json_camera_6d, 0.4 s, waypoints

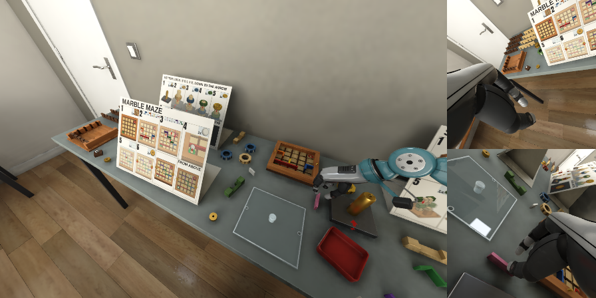R 329 147 501, 0 75 66, -84 -36 41, 7, tips 16 31 124, 16 63 126, 6 44 74. L -480 72 179, 0 76 66, 24 64 -73, 6, tips 15 -31 124, 16 -62 125, 6 -44 74. Base. Head -14 41. Camera 499, 0 -75 -66
{"right": {"position": [0.329, 0.147, 0.501], "rotation": [-0.547, 0.553, -0.629, -0.837, -0.359, 0.413], "gripper": 0.007, "thumb": [0.016, 0.031, 0.124], "index": [0.016, 0.063, 0.126], "middle": [0.006, 0.044, 0.074]}, "left": {"position": [-0.480, 0.072, 0.179], "rotation": [0.970, -0.160, 0.182, 0.243, 0.635, -0.733], "gripper": 0.006, "thumb": [0.015, -0.031, 0.124], "index": [0.016, -0.062, 0.125], "middle": [0.006, -0.044, 0.074]}, "base": [0.000, 0.000, 0.000], "head": [-0.246, 0.717]}

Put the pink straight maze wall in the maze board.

{"right": {"position": [0.329, 0.174, 0.525], "rotation": [-0.539, 0.555, -0.634, -0.842, -0.353, 0.407], "gripper": 0.007, "thumb": [0.015, 0.031, 0.124], "index": [0.016, 0.063, 0.126], "middle": [0.006, 0.044, 0.074]}, "left": {"position": [-0.480, 0.072, 0.179], "rotation": [0.970, -0.160, 0.183, 0.243, 0.636, -0.733], "gripper": 0.007, "thumb": [0.015, -0.031, 0.124], "index": [0.015, -0.061, 0.125], "middle": [0.007, -0.044, 0.074]}, "base": [0.000, 0.000, 0.000], "head": [-0.246, 0.717]}
